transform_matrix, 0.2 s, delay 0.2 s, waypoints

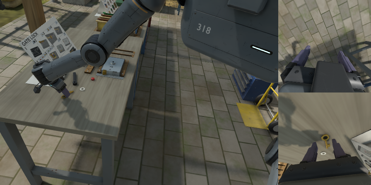R 171 -699 38, -37 -5 -93, 15 -99 0, 50. L 440 253 179, 18 0 -98, 0 -100 0, 94. Base. Camera 547 102 761, -61 -46 -64, -66 74 10
right matrix: 0.917 0.145 -0.371 0.171 0.135 -0.989 -0.054 -0.699 -0.375 0.000 -0.927 0.038; gripper: 0.050
left matrix: 0.984 0.000 0.176 0.440 0.001 -1.000 -0.002 0.253 0.176 0.002 -0.984 0.179; gripper: 0.094
base: 0.000 0.000 0.000

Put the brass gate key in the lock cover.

right matrix: 0.917 0.138 -0.375 0.170 0.126 -0.990 -0.057 -0.705 -0.379 0.005 -0.925 0.022
left matrix: 0.986 0.000 0.165 0.440 0.000 -1.000 0.001 0.253 0.165 -0.001 -0.986 0.179
